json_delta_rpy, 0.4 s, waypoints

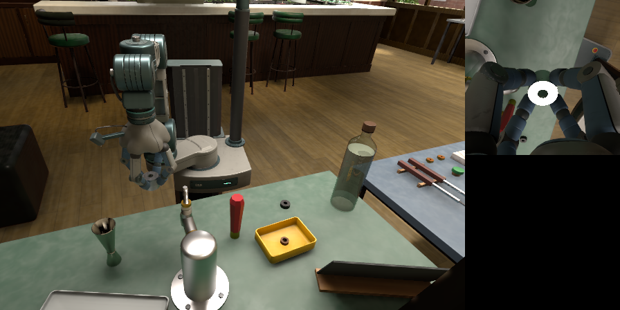R 413 -145 1123, 0 0 -100, -92 40 0, 32, tips 0 -25 157, 26 0 157, 0 26 158, -25 0 158. Base. Camera 987 -54 1556, -82 16 -55, 17 98 4

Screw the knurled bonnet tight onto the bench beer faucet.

{"arm": {"position": {"x": 67.1, "y": 74.3, "z": 73.9}, "rotation": {"roll": -0.2, "pitch": 0.4, "yaw": 8.2}, "grip": 0.10, "thumb": {"thumb_x": 0.0, "thumb_y": 10.6, "thumb_z": -4.7}, "index": {"index_x": -15.8, "index_y": 0.0, "index_z": -7.2}, "middle": {"middle_x": 0.0, "middle_y": -17.8, "middle_z": -8.0}, "ring": {"ring_x": 17.7, "ring_y": 0.0, "ring_z": -7.9}}}
